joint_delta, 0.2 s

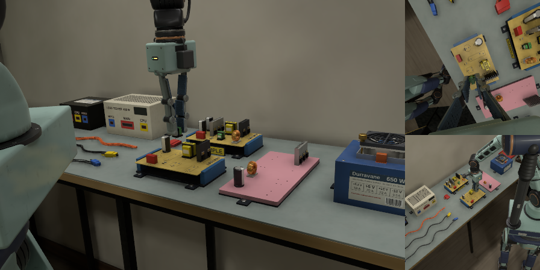R joints -37 39 33 107 -30 43 -48, 254 421 126, 0 -1 -100, 72 70 -1, 17. Torso joints 407. Base. Camera 266 -428 350, 5 96 -28, 100 -7 -5

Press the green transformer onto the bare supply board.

R508506518512481492444483
